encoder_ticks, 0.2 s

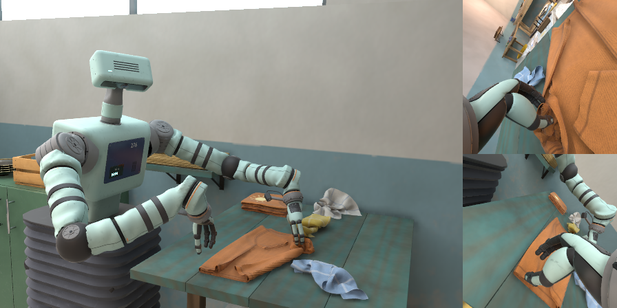R joints 49 42 -28 106 112 -100 -5, 463 -108 873, 0 0 -100, 0 100 0, 37, tips 13 15 104, 18 64 105, 3 64 105. L joints 65 40 -41 68 94 -70 -18, 656 160 841, 15 8 -99, -47 88 0, 26, tips 13 -20 105, 18 -59 105, 3 -59 105. Torso joints 202. Base. Camera 985 -1119 1324, -40 90 -16, 91 41 3
2602,2522,1725,3254,3327,905,1986,37,13,15,104,18,64,105,3,64,105,2784,2500,1584,2816,3116,1253,1839,26,13,-20,105,18,-59,105,3,-59,105,202,0,0,2048

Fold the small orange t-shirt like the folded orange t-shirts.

2602,2522,1725,3254,3327,905,1986,37,13,14,104,18,64,105,3,64,105,2784,2500,1584,2816,3116,1253,1839,17,13,-26,105,18,-55,105,3,-54,105,202,0,0,2048
